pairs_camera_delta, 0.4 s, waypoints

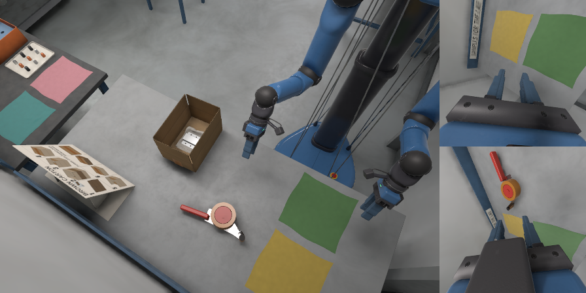R 110 23 1049, -22 87 44, 46 -31 83, 41. L 492 218 927, -35 76 55, 36 -43 83, 34. Base. Camera 1239, -5 -43 -90

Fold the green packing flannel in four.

R: position x=-2 y=+0 z=+1 rotation rx=+0.0 ry=+0.1 rz=-0.1 | L: position x=-2 y=+0 z=+0 rotation rx=+0.0 ry=+0.1 rz=-0.1 | base forward=-6 left=+52 turn_left=+0.1
